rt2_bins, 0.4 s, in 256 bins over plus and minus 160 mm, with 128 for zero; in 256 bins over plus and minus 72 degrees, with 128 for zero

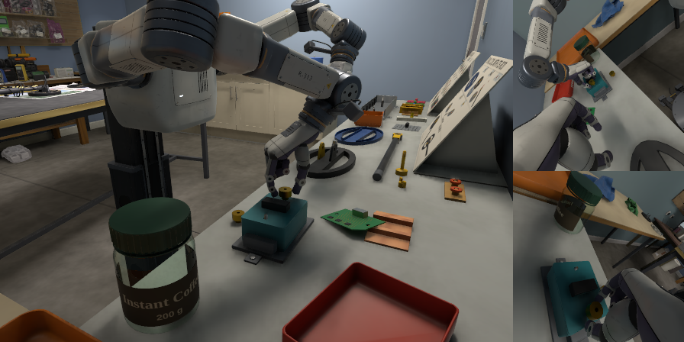R 470 -157 81, 0 0 -100, -74 -68 0, 18, tips 15 24 124, 15 69 126, 7 45 64, -10 43 57, -22 42 51. L 463 126 179, 0 0 -100, 0 100 0, 20, tips 15 -22 124, 15 -71 126, 6 -44 74, -10 -40 66, -22 -39 60. Camera 708 -724 354, -44 82 -35, 88 47 -1

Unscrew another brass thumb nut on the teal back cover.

0 129 128 128 128 128 45 200 128 128 128 128 127 128 128 127 134 128 127 132 129 127 132 128 128 128 128 128 128 202 128 128 128 128 128 128 128 128 128 128 128 128 128 128 128
